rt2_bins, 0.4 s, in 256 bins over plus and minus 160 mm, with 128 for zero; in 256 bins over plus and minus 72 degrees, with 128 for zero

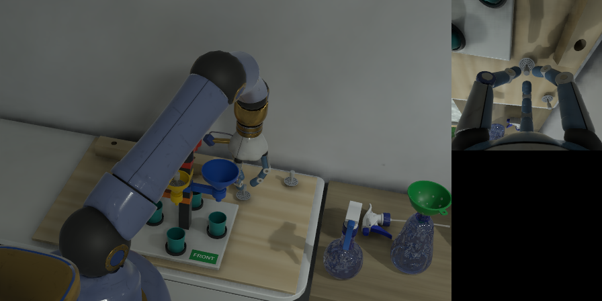R 588 -150 67, 0 -1 -100, 94 -34 0, 23, tips 0 -20 146, 17 9 147, -17 10 147. Base. Camera -650 -339 1140, 77 15 -62, 23 -97 5

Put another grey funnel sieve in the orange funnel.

0 127 129 118 128 128 128 214 128 128 128 128 128 128 128 128 128 128 128 128
